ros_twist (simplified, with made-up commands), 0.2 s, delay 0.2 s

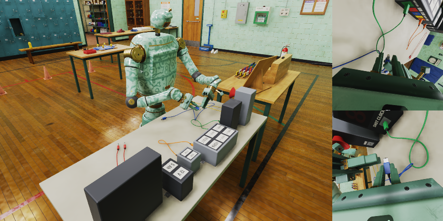R 436 -7 106, 57 58 -59, -1 -71 -71, 15. L 471 21 122, 1 -70 -71, -1 -71 70, 24. Base. Camera 1095 -1084 754, -59 66 -47, 75 66 -1

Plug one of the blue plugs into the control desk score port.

right_twist: {linear: {x: 0.103, y: -0.168, z: -0.030}, angular: {x: -0.67, y: -0.02, z: 0.04}}
right_gripper: {position: 0.000}
left_twist: {linear: {x: -0.011, y: 0.263, z: 0.026}, angular: {x: 0.66, y: -0.46, z: 0.36}}
left_gripper: {position: 0.030}
cmd_vel: {linear: {x: 0.000, y: 0.000}, angular: {z: 0.00}}
